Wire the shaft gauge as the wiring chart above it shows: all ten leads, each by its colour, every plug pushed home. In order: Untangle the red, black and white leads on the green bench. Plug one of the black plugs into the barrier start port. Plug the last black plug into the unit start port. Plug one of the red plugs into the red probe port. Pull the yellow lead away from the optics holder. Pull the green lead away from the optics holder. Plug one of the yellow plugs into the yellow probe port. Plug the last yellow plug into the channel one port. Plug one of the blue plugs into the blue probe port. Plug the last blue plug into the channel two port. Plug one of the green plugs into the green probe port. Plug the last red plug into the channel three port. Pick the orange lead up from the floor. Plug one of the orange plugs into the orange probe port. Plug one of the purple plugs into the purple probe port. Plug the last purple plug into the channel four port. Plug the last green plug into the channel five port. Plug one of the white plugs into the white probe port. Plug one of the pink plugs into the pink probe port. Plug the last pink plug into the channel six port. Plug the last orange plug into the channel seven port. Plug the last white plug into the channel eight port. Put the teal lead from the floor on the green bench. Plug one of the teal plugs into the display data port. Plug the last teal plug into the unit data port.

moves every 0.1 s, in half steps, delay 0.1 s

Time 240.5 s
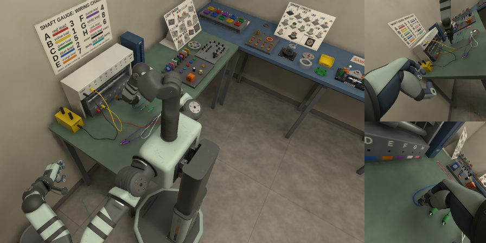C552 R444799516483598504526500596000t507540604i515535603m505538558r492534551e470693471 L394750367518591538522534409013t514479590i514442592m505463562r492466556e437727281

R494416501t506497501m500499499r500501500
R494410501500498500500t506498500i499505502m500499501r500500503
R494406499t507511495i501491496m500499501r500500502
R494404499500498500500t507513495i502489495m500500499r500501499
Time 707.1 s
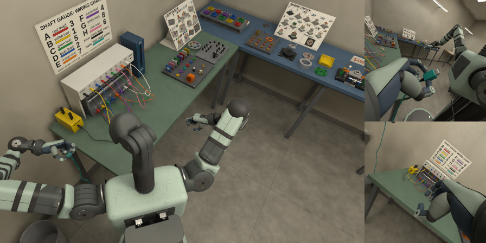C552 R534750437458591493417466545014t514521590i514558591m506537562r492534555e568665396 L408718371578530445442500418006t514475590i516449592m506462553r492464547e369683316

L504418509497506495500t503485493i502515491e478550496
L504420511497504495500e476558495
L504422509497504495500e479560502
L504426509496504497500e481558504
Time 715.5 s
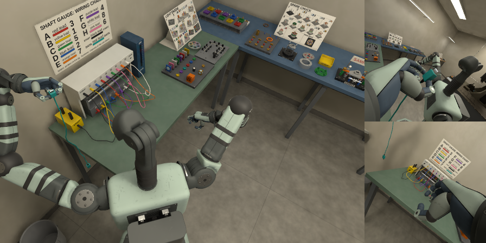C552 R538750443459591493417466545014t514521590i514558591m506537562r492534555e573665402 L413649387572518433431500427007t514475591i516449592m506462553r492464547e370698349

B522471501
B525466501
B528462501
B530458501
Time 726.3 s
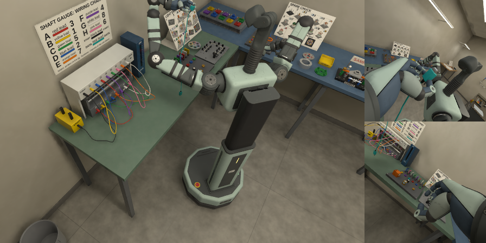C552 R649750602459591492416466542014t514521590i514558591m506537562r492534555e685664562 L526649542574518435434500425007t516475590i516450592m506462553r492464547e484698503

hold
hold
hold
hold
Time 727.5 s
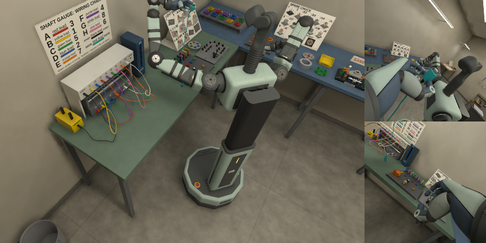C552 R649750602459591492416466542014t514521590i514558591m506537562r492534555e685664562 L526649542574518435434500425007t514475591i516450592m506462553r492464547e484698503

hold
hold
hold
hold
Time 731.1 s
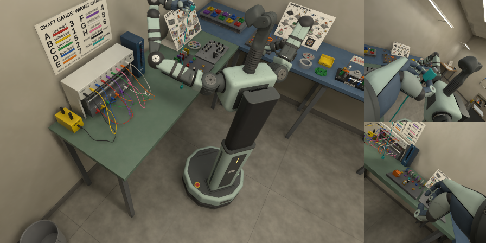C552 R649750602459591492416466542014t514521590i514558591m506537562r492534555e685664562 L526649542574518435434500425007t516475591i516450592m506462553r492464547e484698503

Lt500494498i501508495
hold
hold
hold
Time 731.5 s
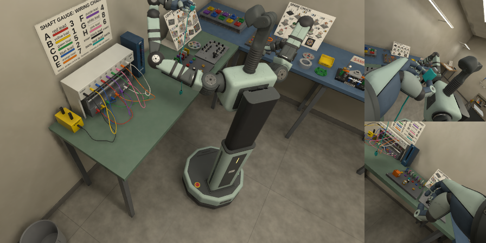C552 R649750602459591492416466542014t514521590i514558591m506537562r492534555e685664562 L526649542574518435434500425007t516475591i516450592m506462553r492464547e484698503

hold
hold
hold
hold
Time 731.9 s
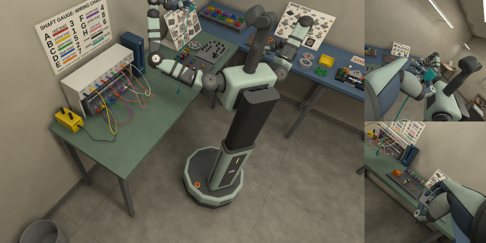C552 R649750602459591492416466542014t514521590i514558591m506537562r492534555e685664562 L526649542574518435434500425007t516475591i516450592m506462553r492464547e484698503

hold
hold
hold
hold
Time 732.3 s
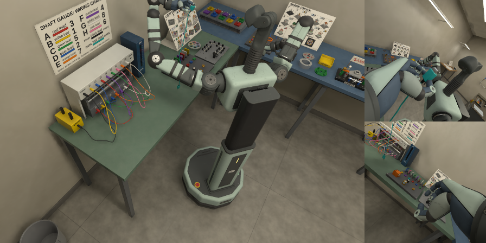C552 R649750602459591492416466542014t514521590i514558591m506537562r492534555e685664562 L526649542574518435434500425007t516475591i516450592m506462553r492464547e484698503

hold
hold
L489500502500494500500
L474504509500488500500
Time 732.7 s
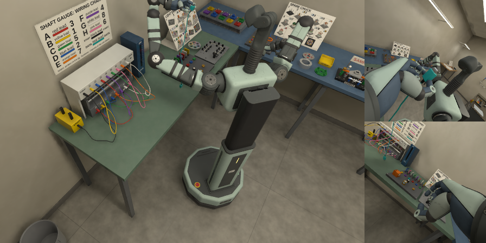C552 R649750602459591492416466542014t514521590i514558591m506537562r492534555e685664562 L526649542574518436435500424007t516475591i516450592m506462553r492464547e484698502

L456506516502480500500
L445508522502474500500
L439506523500470502500
L438508525500470502500
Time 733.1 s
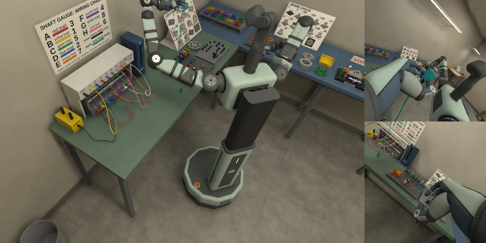C552 R649750602459591492416466542014t514521590i514558591m506537562r492534555e685664562 L515651547584518449449500414007t516475591i516450592m506462553r492464547e484695498

L440508525502470502500
L440508525502470500500
L442506525500470500500t500493497
L442508525500470502500i500507496
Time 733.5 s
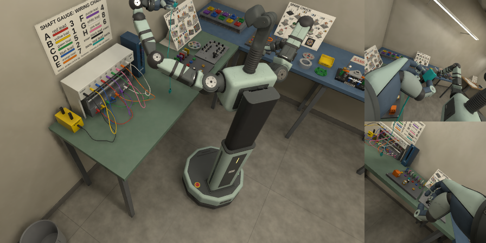C552 R649750602459591492416466542014t514521590i514558591m506537562r492534555e685664562 L502652553593519469468500405007t516475591i516450592m506462553r492464547e484692496

L442508523502470502500
L442508523502472502500
L442508525500472500500
L442508525500470500500i502508496e509492526
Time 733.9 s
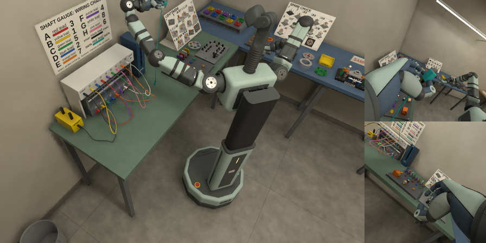C552 R649750601459591492416466542014t514521590i514558591m506537562r492534555e685664562 L490654559597520489489500401007t516475591i515450592m506462553r492464547e485690498

L444508524500470502500
L449512521500474502500
L460516517500480502500
L469520512500484500500
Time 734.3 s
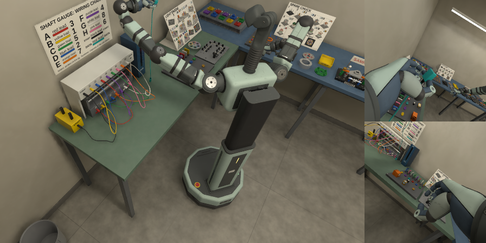C552 R649750602459591492416466542014t514521590i514558591m506537562r492534555e685664562 L479657564598521506506500400007t515475591i516450592m506462553r492464547e487689502

L478524510500490500500
L482530507500494500500
L487530506502496500500
L487528504500496500500
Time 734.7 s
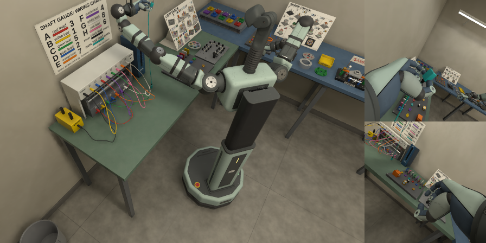C552 R649750602459591492416466542014t514521590i514558591m506537562r492534555e685664562 L474662567597521512512500401007t515475591i516450592m506462553r492464547e486691503

L491522502500496500500
L494518501
hold
L502502498
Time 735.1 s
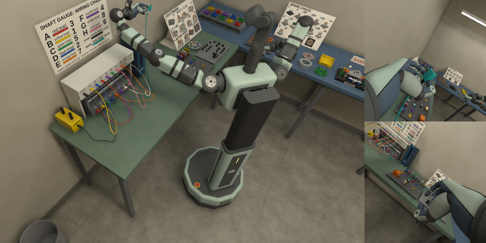C552 R649750602459591492416466542014t514521590i514558591m506537562r492534555e685664562 L472667568597520514514500401007t515475591i516450592m506462553r492464547e485693502

hold
hold
hold
hold
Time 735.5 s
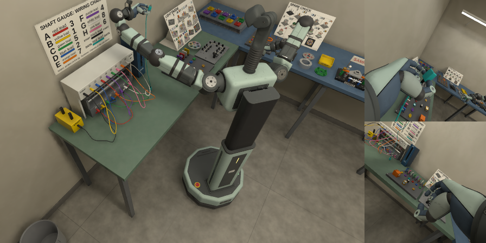C552 R649750602459591492416466542014t514521590i514558591m506537562r492534555e685664562 L472667568597520514514500401007t515475591i516450592m506462553r492464547e485694502

hold
L505498497
L507498497
hold
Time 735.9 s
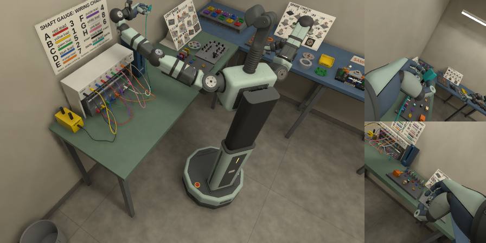C552 R649750602459591492416466542014t514521590i514558591m506537562r492534555e685664562 L472667568597521514514500401007t515475591i516450592m506462553r492464547e485694502

hold
L503498496
hold
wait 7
Le498494481
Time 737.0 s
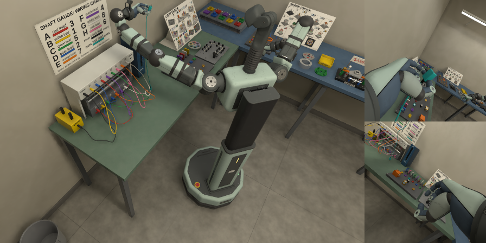C552 R649750602459591492416466542014t514521590i514558591m506537562r492534555e685664562 L472667568597520514514500401007t515475591i516450592m506462553r492464547e485694502

Le496488467
L503498496500498502500e498484467
Le501486476
L502500498e501486482
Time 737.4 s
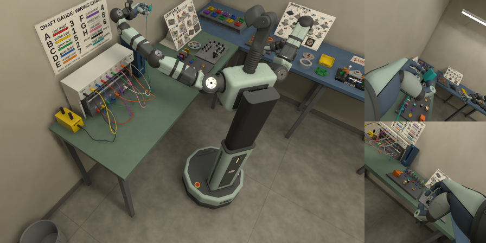C552 R649750601459591492416466542014t514521590i514558591m506537562r492534555e685664562 L472667568597521514515500401007t515475591i516450592m506462553r492464547e485691495

Le505484487
hold
Le506486499
Le507484503
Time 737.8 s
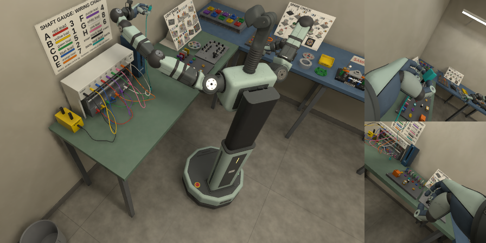C552 R649750602459591492416466542014t514521590i514558591m506537562r492534555e685665562 L472667568597521514515500401007t515475591i516450592m506462553r492464547e485689493

L505500497e509480508
Li500507496e511482516
Li501508496e513480525
Li501507496e516482532
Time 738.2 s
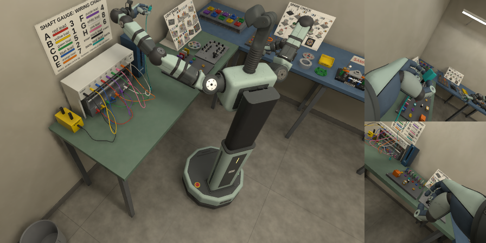C552 R649750601459591492416466542014t514521590i514558591m506537562r492534555e685664562 L472667568597520514515500401007t515475591i515450592m506462553r492464547e487684495

Le519482540
L505500495e519484540
L512498490
L520498483500504502500
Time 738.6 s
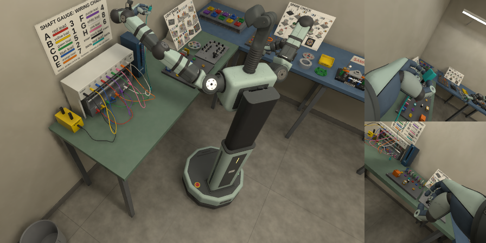C552 R649750602459591492416466542014t514521590i514558591m506537562r492534555e685664562 L473667568597520514515500401007t515475591i516450592m506462553r492464547e490681501

L528500473500506502500
L537502466500508502500
L539502465500508502500
L541502465500508502500t500492497i501509496
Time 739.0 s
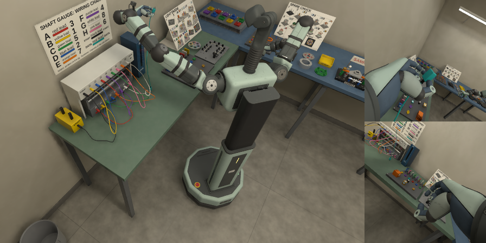C552 R649750601459591492416466542014t514521590i514558591m506537562r492534555e685664562 L478667563597521510511500401007t515475591i516450592m506462553r492464547e489680494

L541502465500508502500t500493497i501508496
L543500466500508502500i501507497
L541500465500508502500
L541502467500508502500
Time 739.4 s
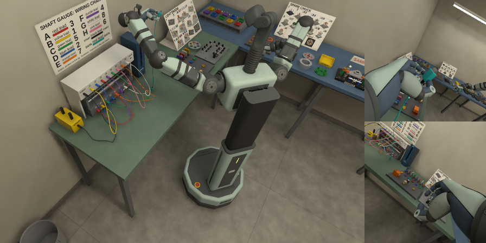C552 R649750602459591492416466542014t514521590i514558591m506537562r492534555e685664562 L488668555597522504505500400007t515475591i515450592m506462553r492464547e487683482

L539512467500508502500
L538522471500508502500
L534536472501510504500
L533548476501510504500
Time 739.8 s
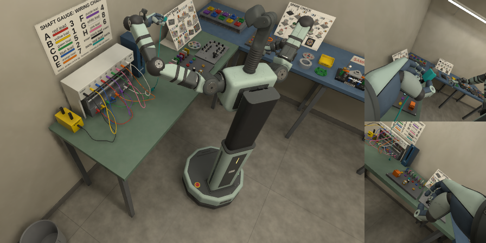C552 R649750601459591492416466542014t514521590i514558591m506537562r492534555e685664562 L494671550597523500500500400007t515475590i515449592m506462553r492464547e485687477

L533554478499510504500
L533556478499510504500
L531556478501510504500
L531554478501510504500
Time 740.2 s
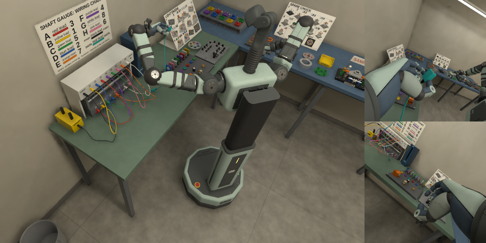C552 R649750602459591492416466542014t514521590i514558591m506537562r492534555e685664562 L501684545596526492491500400007t515475590i515449592m506462553r492464547e482701470

L526544481500508502500
L521532486500506502500
L512516492
L505504495
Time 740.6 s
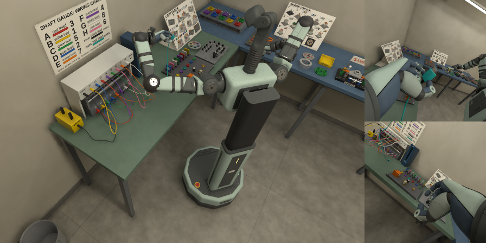C552 R649750601459591492416466542014t514521590i514558591m506537562r492534555e685664562 L505691543595527488487500401007t515475590i515449592m506462553r492464547e482707468

hold
hold
hold
hold
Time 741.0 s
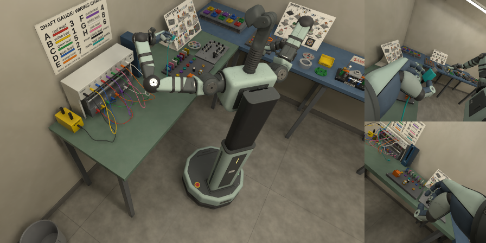C552 R649750602459591492416466542014t514521590i514558591m506537562r492534555e685664562 L505692542595527488487500401007t515475590i515449592m506462553r492464547e482707468

hold
L500498498
hold
hold
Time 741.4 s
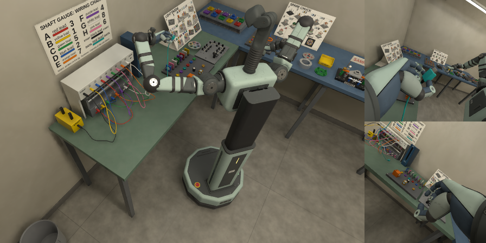C552 R649750602459591492416466542014t514521590i514558591m506537562r492534555e685664562 L505692543595527488487500401007t515475590i515449592m506462553r492464547e482707468

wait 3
L511514496502504502500
L520530494502506502500
L531548490501510504500
L535558487501512506500
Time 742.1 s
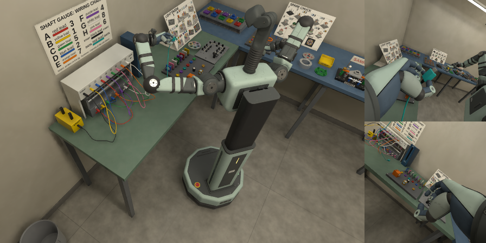C552 R649750602459591492416466542014t514521590i514558591m506537562r492534555e685664562 L508696542595529485484500401007t515475590i515449592m506462553r492464547e482711467

L539564487501514506500
L541568488501514506500
L544566494502512509500
L544564503504508509500t499494497i501508496
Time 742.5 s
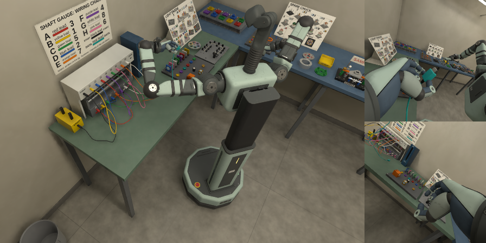C552 R649750602459591492416466542014t514521590i514558591m506537562r492534555e685664562 L515710540591533476475500403007t515475590i515449592m506462553r492464547e482717465

L547562511504504511500
L547560519504502513500
L548556526503500515500
L546556527505496515500t500492497i502509495
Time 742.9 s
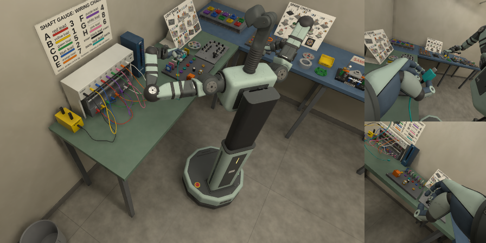C552 R649750601459591492416466542014t514521590i514558591m506537562r492534555e685664562 L525723543587541474471500404007t514475590i515449592m506462553r492464547e482719465

L539556532505488515500t500491496i502511494
L530556536505480515500t501489495i503512493
L520556543503474515500t501488494i503513492
L515554546503468517500t501486493i501514491
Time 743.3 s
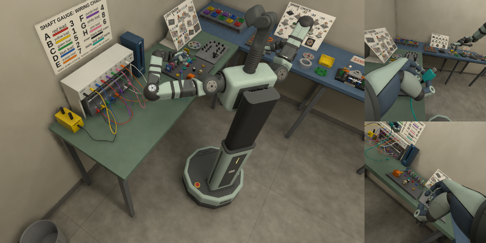C552 R649750602459591492416466542014t514521590i514558591m506537562r492534555e685664562 L531734550585550481479500402006t514475590i517450592m506462553r492464547e482719465

L511556547503466517500
L507554546503464517500i502515491
L498554540501464516500t503486494
L489554537499462516500
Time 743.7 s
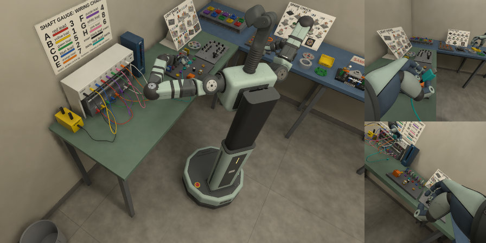C552 R649750602459591492416466542014t514521590i514558591m506537562r492534555e685664562 L533747562580560504505500400005t513474590i516450592m506462553r492464547e481717467

L481556533499460516500
L476554528499460514500
L472554527497460514500
Re500502502 L474554528495462513500e495480534
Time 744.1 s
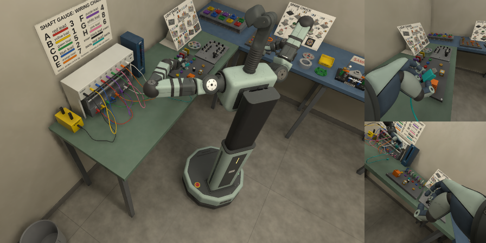C552 R649750602459591492416466542014t514521590i514558591m506537562r492534555e685664562 L528759570569568523532500405005t513474590i516450592m506462553r492464547e481715469

L475552526495462513500t503488495i502513492e495476546
L475550524496462511500t503486494i502514491e496474552
L472542519496460511500e497474555
L471542515494460511500t502490496i502510494
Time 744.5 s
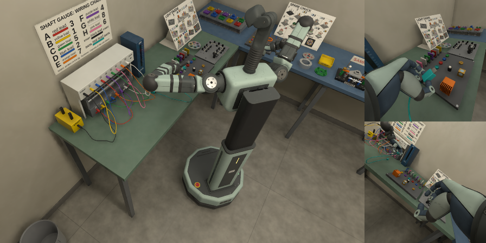C552 R649750602459591492416466542014t514521590i514558591m506537562r492534555e685664562 L523769576557574536553500415006t514474590i515450592m506462553r492464547e480711476

L469536510492460511500t501494498i501507497
L472532509492464509500
L483520505495478507500t501493497i501508496
L494508501499490504500t501494497i501507496
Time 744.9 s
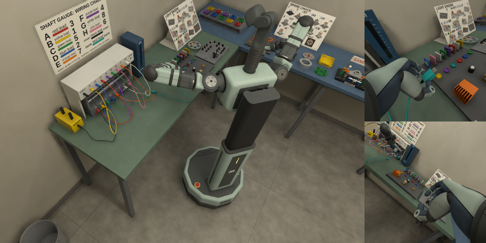C552 R649750602459591492416466542014t514521590i514558591m506537562r492534555e685664562 L516777579541579545575500433006t515475591i515450592m506462553r492464547e480706489

hold
L501498496500500500500
hold
hold
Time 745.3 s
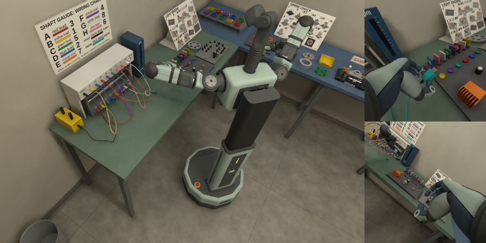C552 R649750601459591492416466542014t514521590i514558591m506537562r492534555e685664562 L515779579538580546577500437006t515475590i515450592m506462553r492464547e480705491

hold
hold
hold
L499500496
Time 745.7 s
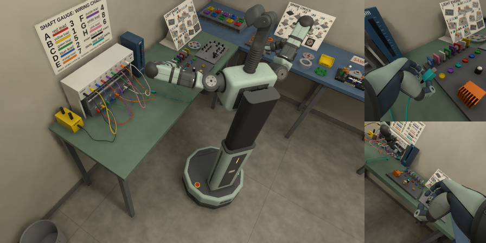C552 R649750602459591492416466542014t514521590i514558591m506537562r492534555e685664562 L515779579538580546577500437006t515475590i515450592m506462553r492464547e480705491

hold
hold
hold
L489514504495484503500
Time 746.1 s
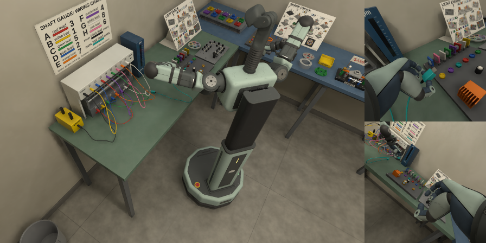C552 R649750602459591492416466542014t514521590i514558591m506537562r492534555e685664562 L515779579538580546577500437006t515475590i515450592m506462553r492464547e480705491

L476530508491470506500
L471536513490462508500t500493497i501508496
L471536513491462506500t501492497i502509495
L471534513491462506500t501490496i502511494
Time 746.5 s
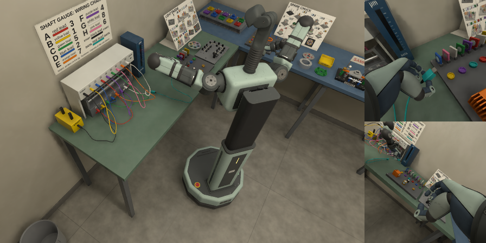C552 R649750602459591492416466542014t514521590i514558591m506537562r492534555e685664562 L510785581525584547589500454006t515475590i515450592m506462553r492464547e483701504

L472532509489460506500t501488495i503512493
L476526508489460504500t501487494i503513492
L478520506489460504500t501485493i501514491
L483516503487460504500
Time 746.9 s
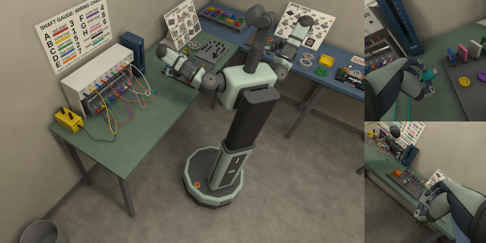C552 R649750602459591492416466542014t514521590i514558591m506537562r492534555e685664562 L503792583508589545599500483006t514475590i516450591m506462553r492464547e495702528

L487512502487460502500t503485493e559502564
L487510502487460502500e564490559
L487510502488460500500t503489495i502510495e567486554
L488510500488460500500t502488494i502511494e564490547
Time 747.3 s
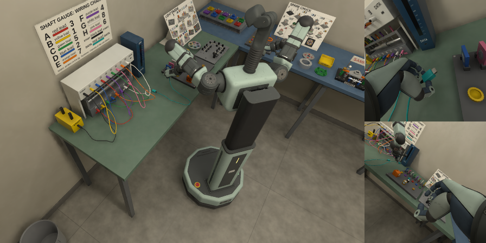C552 R649750602459591492416466542014t514521590i514558591m506537562r492534555e685664562 L500795584496593537599500512006t514475590i515450591m506462553r492464547e507701540

L485510501488460498500t502490495i502509495e559496540
L485510501488460498500t501494497i501506497e556500535
L485512501489462496500e547510530
L485512501489462496500e544518527
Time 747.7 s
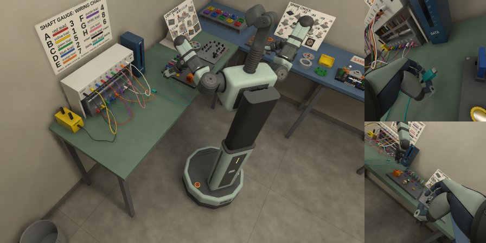C552 R649750602459591492416466542014t514521590i514558591m506537562r492534555e685664562 L498797584489595528593500536006t515475590i516450591m506462553r492464547e516700546

L484512499489460496500e544522525
L485512501489460494500e544528525
L485510501489462492500
L484512501491462492500
